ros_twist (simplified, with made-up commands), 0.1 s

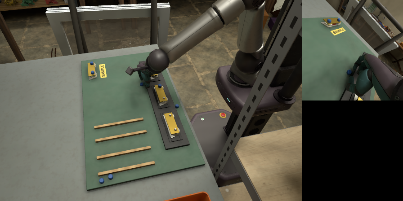R 517 -52 27, 0 0 -100, 18 -98 0, 12, tips 18 28 106, 17 66 108, 6 44 74, -10 41 66, -21 39 59. Base. Camera 655 669 737, -15 -65 -75, -97 23 1

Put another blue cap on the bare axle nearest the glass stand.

twist: {linear: {x: 0.010, y: -0.002, z: -0.013}, angular: {x: 0.00, y: 0.00, z: 0.00}}
gripper: {position: 0.011}
thumb: {thumb_x: 0.001, thumb_y: 0.011, thumb_z: 0.000}
index: {index_x: -0.005, index_y: -0.017, index_z: -0.006}
middle: {middle_x: 0.000, middle_y: 0.000, middle_z: 0.000}
ring: {ring_x: 0.000, ring_y: 0.000, ring_z: 0.000}
little: {little_x: 0.000, little_y: 0.000, little_z: 0.000}
cmd_vel: {linear: {x: 0.000, y: 0.000}, angular: {z: 0.00}}
